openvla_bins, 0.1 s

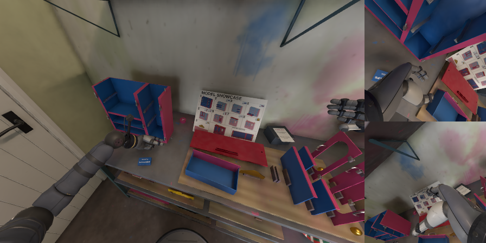R 376 -18 287, -77 -13 62, 59 -52 62, 96, tips 15 -12 123, 21 106 124, 4 106 125, -13 107 122, -28 104 102. L -113 112 641, 93 28 25, 26 1 -97, 41, tips 15 -18 124, 24 -74 125, 7 -75 126, -10 -40 66, -21 -39 60. Base. Camera 1494, 0 -73 -68

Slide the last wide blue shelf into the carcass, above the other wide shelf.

128 128 128 128 128 128 255 128 128 128 128 128 128 128 128 128 128 128 128 128 128 128 130 128 127 129 128 130 110 128 128 128 128 128 128 128 128 128 128 128 128 128 128 128 128 128 128
